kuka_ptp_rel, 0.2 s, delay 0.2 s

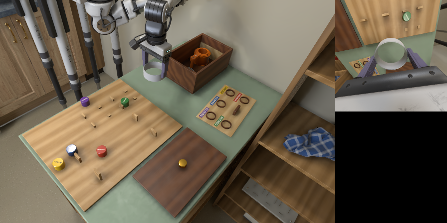R joints -52 109 69 118 63 98 21, 615 -82 218, 0 0 -100, -100 4 0, 83. Torso joints 623. Base. Camera 1053 -613 770, -37 54 -76, 78 62 7

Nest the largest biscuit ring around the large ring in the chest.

PTP_REL {A1 -8.08, A2 -0.19, A3 -0.87, A4 -0.99, A5 -0.04, A6 1.45, A7 9.09}
GRIP(80.4)
